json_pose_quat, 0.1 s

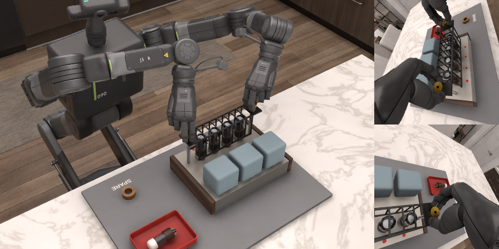R 529 -11 188, 0 0 -100, 74 -67 0, 22, tips 14 28 124, 23 65 125, 6 65 125, -10 40 58, -22 41 52. L 551 218 188, 0 1 -100, -40 92 1, 21, tips 16 -28 124, 25 -64 126, 6 -66 126, -9 -40 58, -22 -40 53. Base. Camera 1252 -613 1076, -57 47 -67, 64 77 -1
{"right": {"position": [0.529, -0.011, 0.188], "rotation": [0.002, 0.915, 0.403, 0.001], "gripper": 0.022, "thumb": [0.014, 0.028, 0.124], "index": [0.023, 0.065, 0.125], "middle": [0.006, 0.065, 0.125], "ring": [-0.010, 0.040, 0.058], "little": [-0.022, 0.041, 0.052]}, "left": {"position": [0.551, 0.218, 0.188], "rotation": [0.001, -0.203, 0.979, 0.005], "gripper": 0.021, "thumb": [0.016, -0.028, 0.124], "index": [0.025, -0.064, 0.126], "middle": [0.006, -0.066, 0.126], "ring": [-0.009, -0.040, 0.058], "little": [-0.022, -0.040, 0.053]}, "base": [0.000, 0.000, 0.000]}

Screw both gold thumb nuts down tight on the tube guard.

{"right": {"position": [0.528, -0.011, 0.188], "rotation": [0.000, 0.785, 0.620, -0.001], "gripper": 0.029, "thumb": [0.015, 0.024, 0.124], "index": [0.023, 0.069, 0.125], "middle": [0.006, 0.069, 0.125], "ring": [-0.010, 0.040, 0.060], "little": [-0.021, 0.040, 0.054]}, "left": {"position": [0.551, 0.217, 0.188], "rotation": [-0.003, -0.443, 0.896, 0.001], "gripper": 0.031, "thumb": [0.016, -0.024, 0.124], "index": [0.024, -0.071, 0.125], "middle": [0.006, -0.070, 0.126], "ring": [-0.010, -0.040, 0.060], "little": [-0.021, -0.040, 0.054]}}
